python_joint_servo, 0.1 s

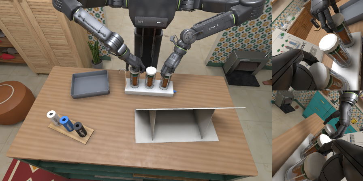R joints 114 42 -126 115 122 -34 -39, 429 -74 165, 0 -2 -100, 2 100 -2, 62, tips 12 2 104, 20 76 106, 5 77 105, -8 34 54, -18 33 49. L joints 116 49 -126 133 59 -42 57, 424 103 166, -2 2 -100, -76 65 2, 62, tips 13 -2 105, 20 -77 105, 5 -77 105, -8 -33 54, -19 -33 47. Torso joints 739. Base. Camera 1016 -37 775, -59 -3 -80, -7 100 2
right.servo_j([1.991, 0.738, -2.205, 2.012, 2.137, -0.591, -0.688])
right.gripper.move(0.062)
right.move_thumb(0.012, 0.002, 0.104)
right.move_index(0.020, 0.076, 0.106)
right.move_middle(0.005, 0.077, 0.105)
right.move_ring(-0.008, 0.034, 0.054)
right.move_little(-0.018, 0.033, 0.049)
left.servo_j([2.021, 0.861, -2.207, 2.320, 1.031, -0.738, 0.999])
left.gripper.move(0.062)
left.move_thumb(0.013, -0.002, 0.105)
left.move_index(0.020, -0.077, 0.105)
left.move_middle(0.005, -0.077, 0.105)
left.move_ring(-0.008, -0.033, 0.054)
left.move_little(-0.019, -0.033, 0.047)
torso.move(0.739)
base.move(0.000, 0.000, 0.000)

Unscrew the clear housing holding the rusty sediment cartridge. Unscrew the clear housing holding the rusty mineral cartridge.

right.servo_j([2.258, 0.583, -2.532, 2.164, 1.687, -0.217, 0.184])
right.move_ring(-0.008, 0.034, 0.055)
left.servo_j([2.043, 0.882, -2.251, 2.198, 1.521, -0.521, 0.187])
left.move_index(0.020, -0.076, 0.105)
left.move_middle(0.005, -0.076, 0.105)
left.move_little(-0.018, -0.033, 0.048)
torso.move(0.740)
